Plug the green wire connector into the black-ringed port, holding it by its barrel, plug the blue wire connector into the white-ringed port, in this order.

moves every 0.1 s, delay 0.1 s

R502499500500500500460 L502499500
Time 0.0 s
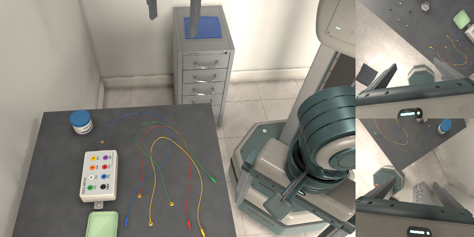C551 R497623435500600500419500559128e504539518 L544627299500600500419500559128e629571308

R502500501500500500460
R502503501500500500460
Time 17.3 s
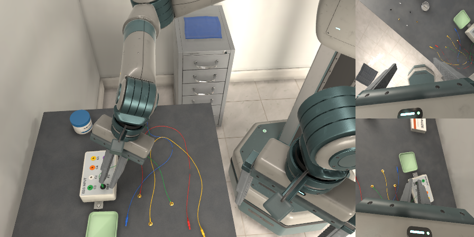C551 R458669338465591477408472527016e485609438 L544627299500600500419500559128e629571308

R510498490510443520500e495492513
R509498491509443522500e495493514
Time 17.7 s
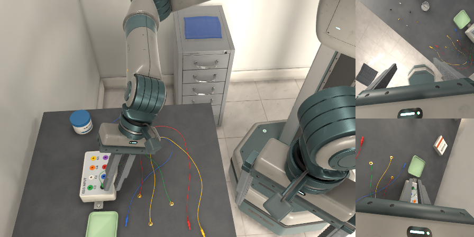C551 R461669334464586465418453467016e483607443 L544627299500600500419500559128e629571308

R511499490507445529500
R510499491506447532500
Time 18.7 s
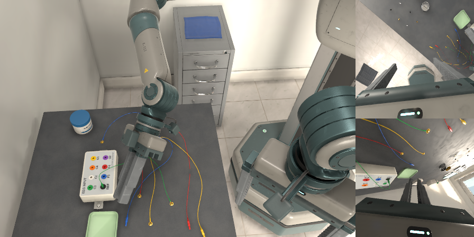C551 R467671327465556425563455437016e480607458 L544627299500600500419500559128e629571308

R509522494498474538500
R507523495497480532500
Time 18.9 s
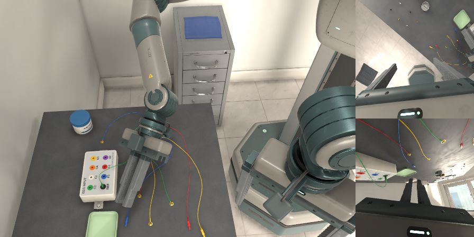C551 R469675326467548419582472450016e481611459 L544627299500600500419500559128e629571308

R507522496497484527500
R505518497498489520500
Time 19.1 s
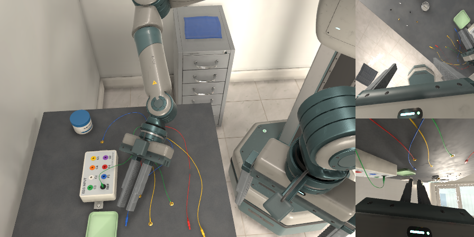C551 R469678325468543415589483458016e482617461 L544627299500600500419500559128e629571308

R504515498498492514500
R503509499
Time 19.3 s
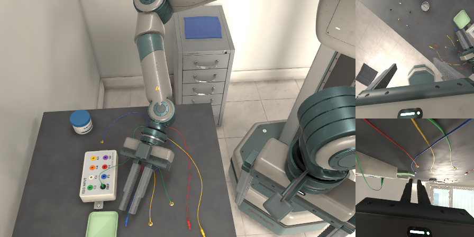C551 R470682324469537412594496466016e483622461 L544627299500600500419500559128e629571308

R502507500
hold
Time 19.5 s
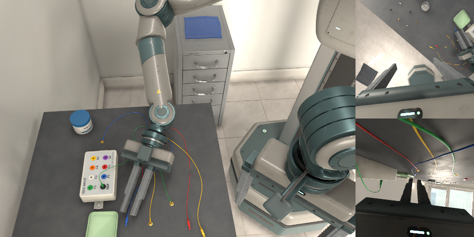C551 R470684324470535411595499468016e484625462 L544627299500600500419500559128e629571308

hold
hold
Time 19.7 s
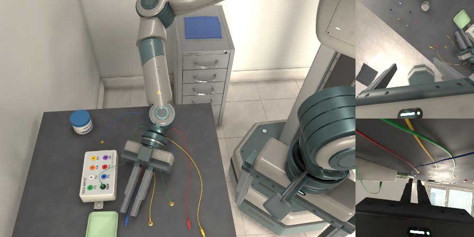C551 R470684324470534411595500468016e484626462 L544627299500600500419500559128e629571308

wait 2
R501499500
R500500499
R500501498
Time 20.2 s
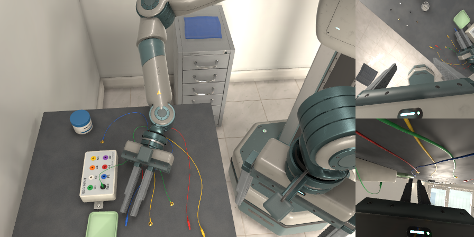C551 R470684324470534411595500468016e485626462 L544627299500600500419500559128e629571308

R499503497500501501500
R499503497
